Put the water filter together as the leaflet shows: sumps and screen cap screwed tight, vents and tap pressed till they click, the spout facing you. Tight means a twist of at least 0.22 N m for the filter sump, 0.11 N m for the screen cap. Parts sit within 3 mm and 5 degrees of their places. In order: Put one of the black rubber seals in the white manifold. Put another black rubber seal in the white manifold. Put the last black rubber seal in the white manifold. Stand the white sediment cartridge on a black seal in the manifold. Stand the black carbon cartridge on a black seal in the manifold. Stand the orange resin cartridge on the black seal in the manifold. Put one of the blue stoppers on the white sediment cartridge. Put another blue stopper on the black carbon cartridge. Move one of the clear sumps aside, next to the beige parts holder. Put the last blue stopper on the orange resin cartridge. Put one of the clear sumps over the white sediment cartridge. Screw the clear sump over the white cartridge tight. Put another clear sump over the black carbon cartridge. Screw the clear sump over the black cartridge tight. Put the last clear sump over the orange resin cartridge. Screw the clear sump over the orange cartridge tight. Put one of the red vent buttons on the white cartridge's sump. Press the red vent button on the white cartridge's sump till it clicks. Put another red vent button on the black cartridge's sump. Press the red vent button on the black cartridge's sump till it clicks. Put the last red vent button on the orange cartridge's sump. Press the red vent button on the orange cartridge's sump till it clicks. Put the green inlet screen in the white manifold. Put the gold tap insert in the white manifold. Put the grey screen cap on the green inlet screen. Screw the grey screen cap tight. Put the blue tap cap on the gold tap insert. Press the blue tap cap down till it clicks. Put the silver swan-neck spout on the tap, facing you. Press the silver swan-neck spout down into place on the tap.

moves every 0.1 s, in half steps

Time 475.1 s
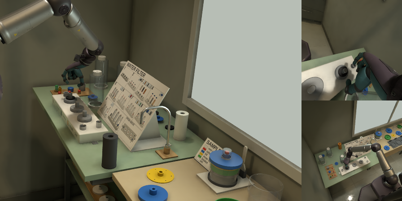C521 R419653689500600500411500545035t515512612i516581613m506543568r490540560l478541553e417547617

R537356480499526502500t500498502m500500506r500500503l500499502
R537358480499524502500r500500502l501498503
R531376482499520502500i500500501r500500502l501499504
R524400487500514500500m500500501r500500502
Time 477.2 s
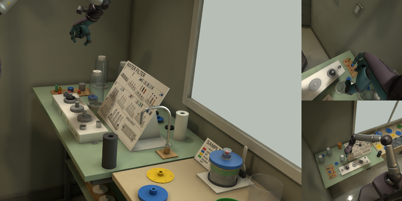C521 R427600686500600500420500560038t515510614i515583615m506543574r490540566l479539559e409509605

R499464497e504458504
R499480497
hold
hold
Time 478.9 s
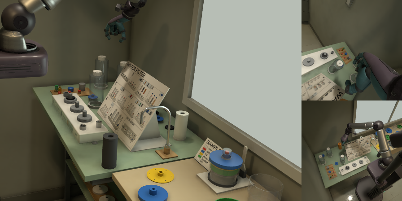C521 R469596699500600500420500560038t515510614i515583615m506543574r490540566l479539559e448504618

B559490500
B556491500
B550491500
B543492500
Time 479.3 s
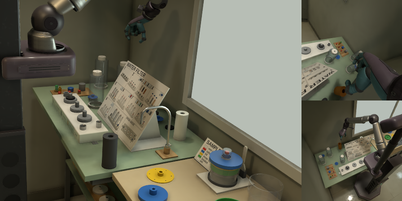C521 R489596705500600500420500560038t515510614i515583615m506543574r490540566l479539559e471504625

B535494500
B526496500
B516497500
hold
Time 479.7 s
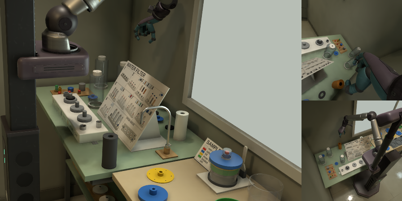C521 R501595709500600500420500560038t515510614i515583615m506543574r490540566l479539559e482503628

hold
hold
hold
hold
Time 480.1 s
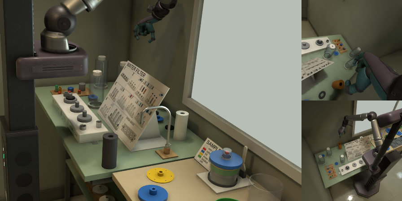C521 R500595709500600500420500560038t515510614i515583615m506543574r490540566l479539559e483504628

hold
hold
hold
R504520493500502500500
R512546490499506497500
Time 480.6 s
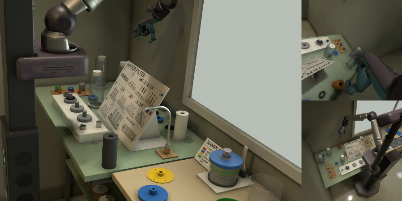C521 R501596709500600500420500560038t515510614i515583615m506543574r490540566l479539559e483504629

R519582485499510497500
R525606481499514497500
R529624479499516497500
R531632478498516495500
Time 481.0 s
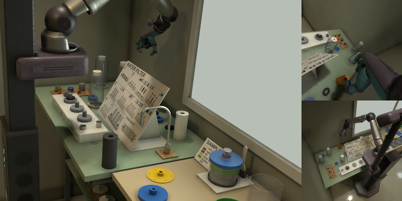C521 R504610707501600499424501565038t515510614i515583615m506543574r490540566l479539559e489511630

R531634478498516495500
R531634478498516495500
R533632479498516495500
R532624480497516496500e533582514
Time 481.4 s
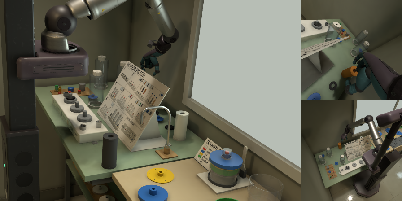C521 R511637703503600497432505573038t515510614i515583615m506543574r490540566l479539559e496524632

R521586484e521558513
R509542491501506498500
hold
R499498497
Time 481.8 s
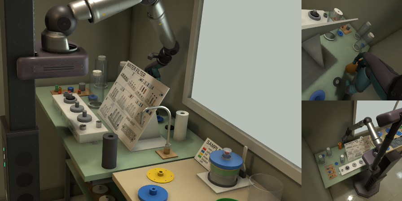C521 R514648701504600496435506576038t515510614i515583615m506543574r490540566l479539559e499531633

hold
hold
hold
R507528495500502500500
R515556492498506499500
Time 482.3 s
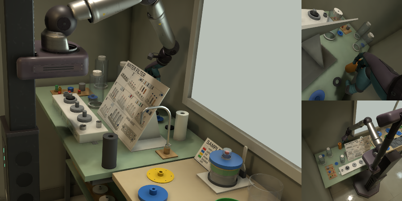C521 R514649701504600496436506576038t515510614i515583615m506543574r490540566l479539559e499532633

R518570491497508501500
R516562495500508500500
R511554496503508499500
R509552496504512500500
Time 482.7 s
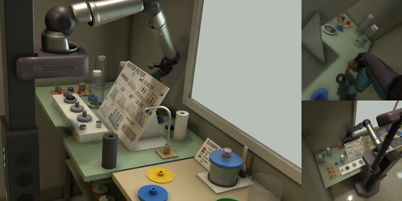C521 R517660700504600495439506579038t515510614i515583615m506543574r490540566l479539559e501542634

R507556490504516500500
R508560484506520501500
R511564483506524501500
R513562487505528503500
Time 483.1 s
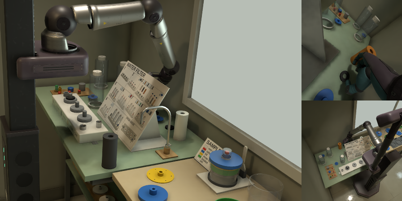C521 R519671699503600498449503586038t515510614i515583615m506543574r490540566l479539559e504550631

R516556499504528504500
R517548506503526504500
R512530508
R503514504502508501500
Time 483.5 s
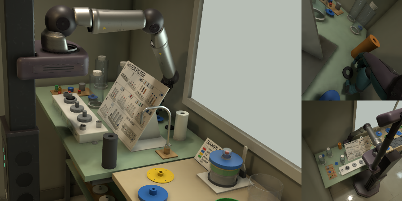C521 R521680699500600499462501592038t515510614i515583615m506543574r490540566l479539559e506559629

R500502500
hold
hold
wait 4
R498500499
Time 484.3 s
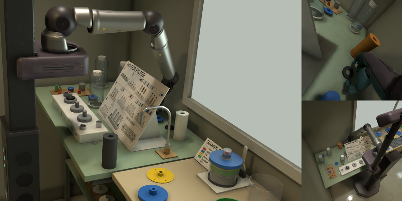C521 R522680700500600500463500593038t515510614i515583615m506543574r490540566l479539559e506560629

R498504499
R497510501
R498512499
R498512499
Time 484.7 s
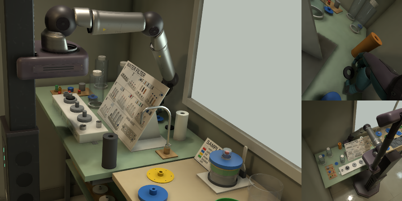C521 R521682700500600500463500593038t515510614i515583615m506543574r490540566l479539559e506561629

R501512498
R498512499
R498512499
R498512499
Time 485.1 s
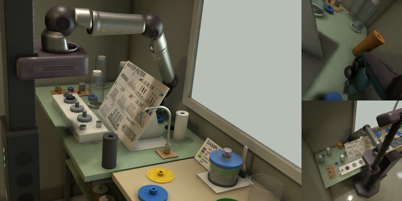C521 R521685700500600500463500593038t515510614i515583615m506543574r490540566l479539559e506564629

R501512498
R499498497
hold
Rt499500500i499500500
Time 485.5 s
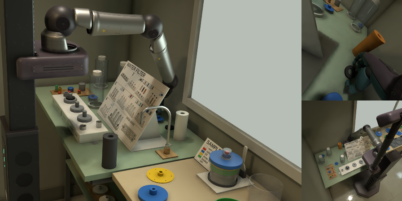C521 R521685700500600500463500593038t515510614i515583615m506543574r490540566l479539559e505564630

hold
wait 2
R499502497500498500500t500502498i500497496
R499506497t502512493i502489493
Rt502512493i502489494
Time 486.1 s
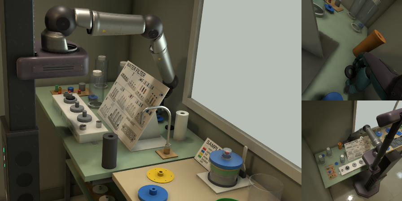C521 R521685700500600500462500593032t515514611i515578611m506543574r490540566l479539559e505565630

R499502497500502500500t502509495i502492497
Rt500498498i500501498
Rt499500499i500499498m500500497r500500498l500500498
Rr500500497
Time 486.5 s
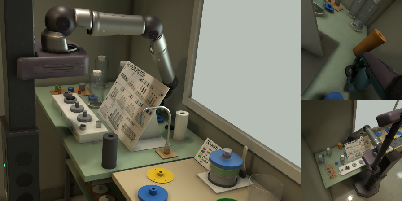C521 R521686700500600500463500593025t516519606i516574607m506543573r490540565l479539559e505565629

Rt500504499i500496499m500500497l501500497
Rm500500497r500500497
R498496499m500500497r500500497l501501498
R500480500500498500500m500500497l500500498
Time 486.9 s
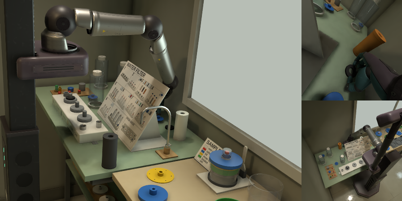C521 R521686700500600500463500593024t516520606i517573607m506543569r490540561l479540556e505565629

R499456502i500496499m500500497r500500497l500500498
R503422504500496500500t501504499i501495499m500500497l500500498
R504394506500496500500
R504370509t500504499m500501498r500501498l500501498
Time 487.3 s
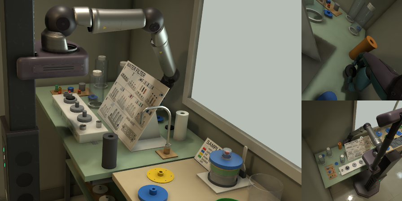C521 R522675701500600500461500592023t517520606i517573607m506543565r490540559l479540553e506555629

R498356513500498500500
R489354517500498500500t500503499i500496499r499501499l500501499
R476362521500496500500t500502499i500497499m500500501r499501501l500500501e466390505
R456382529t500503499i500496499m500500502e462406514
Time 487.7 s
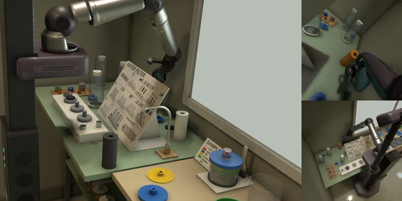C521 R521650704501600500460500592024t516520607i517573607m506544564r490541558l478541552e502535628

R437406536499492502500t500502499e461422521
R411432547499488502500i500497499r500500501l501500501e461442529
R390452554500480500500m500500501r500500501e462458539
R372474559500472500500r500500501e462476548
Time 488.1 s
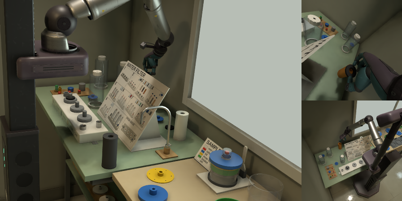C521 R507637712500600500454500589024t516520607i517573607m506544566r490542559l479541554e495523633

R364486557500462500500e465490556
R358492552500454500500e464498558
R356488542502448501500e463496555
R358480520502446501500
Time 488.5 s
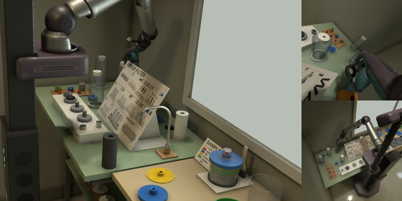C521 R483635721500600500433501574024t516520606i516573607m506544567r490542560l479541554e488521642

R362470498502446501500
R372458469500446500500
R383452444499446502500
R394458418499450502500
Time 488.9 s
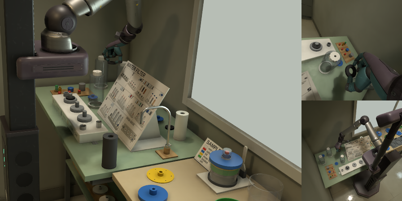C521 R460629719501600500413500549024t516520606i516573607m506544567r490542560l479541554e482515645

R401476399499456502500
R408500385500464500500i501496499
R416522377500470500500t500503500e498480477
R427544374499476502500t500503499i501495498m500500499r500500499l500500499e509496482
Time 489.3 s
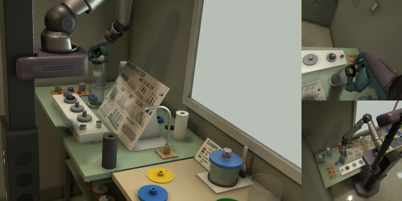C521 R444627700501600500404500526024t516520607i517573607m506544567r490542560l479541554e481509640

R434562377499484502500t500502499i500496499
R445578383499490502500t500502499i500497499m501500500l500500501
R453592389500492500500r500500501
R461604400500494500500m500499501
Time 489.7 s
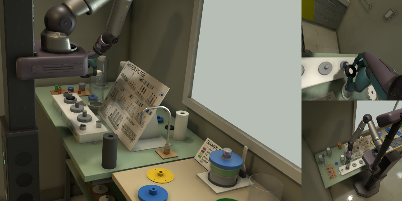C521 R434638682500600500402500519024t516520607i517573607m507544566r490542559l478541554e486514639

R469610411500494500500
R479600427500494500500t500503499i501496499l501500500
R484582443m500500499r500500499l500500499
R489550463t500504499i501495498m500501498r500501498l500500498
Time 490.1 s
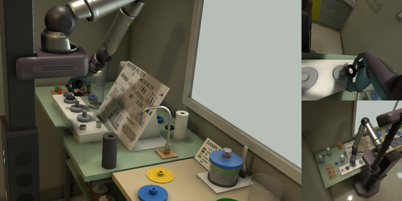C521 R429656668500600500401500515023t516520607i517573607m506544567r490542560l479541555e494531641

R494522481500498500500l500501498
hold
Rt500502499i500497499
Rm500500501r500499501l501499501
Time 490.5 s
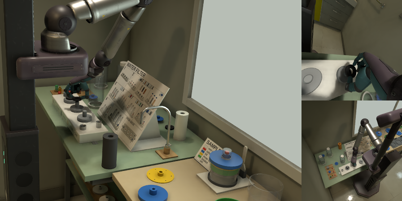C521 R428661665500600500401500514024t516520607i517573607m506545565r490542558l478541552e495534641

Rm500499502
Rr500499502l501499502
hold
R499500497
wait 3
R501502498
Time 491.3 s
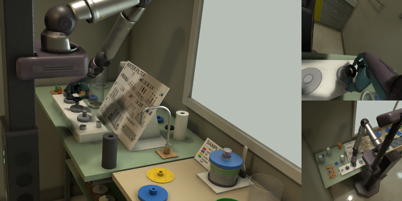C521 R428661665500600500401500514023t516520607i517573607m506544567r490541560l479540555e495534641

R501506498
R501510498
R501510498
R499512497
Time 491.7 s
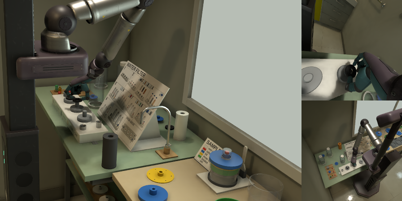C521 R429663665500600500401500514023t516520607i517573607m506544567r490541560l479540555e495535642

R499514497
R499518497
R499520497501500498500
R499522497
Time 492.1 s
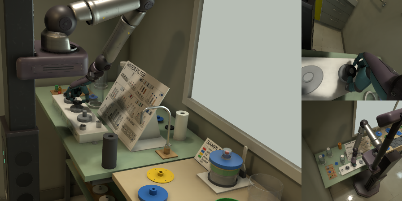C521 R429666665500600500401500514023t516520607i517573607m506544567r490541560l479540555e496538643

R499520497
R499518497
R499516497
hold
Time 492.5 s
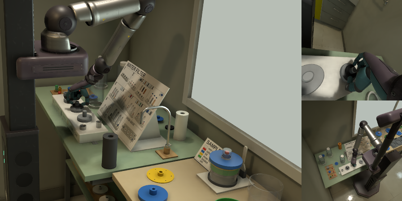C521 R429669665500600500401500514023t516520607i517573607m506544567r490541560l479540555e496542643

hold
hold
R499500497
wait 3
Rt500501500i500498500
R499496497t501500500i500499500
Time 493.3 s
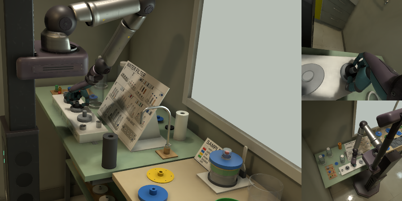C521 R429670665500600500401500514023t516520607i517573608m506544567r490541560l479540555e497543644

R499478497t500498500i500502500
R502456496500504500500t500499500i500501500
R513432488501516498500t499495501i500505500m500500501r500500501l500500501
R526418479501530498500t499492506i499507506m500500504r500500502l500500502
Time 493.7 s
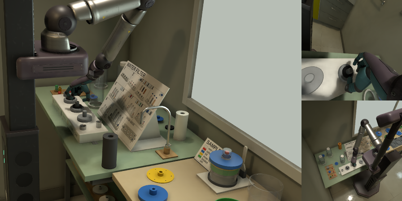C521 R430662664501600500402501519028t516517608i516576608m506543568r490541561l479540555e497537641

R553410466500550496500m500500505r500500503l500499503
R576408455499566493500i499505506m500500505
R595408445497576492500t500498502r500500502l500499502
R607410439496582494500m500500502r500500502l500500502
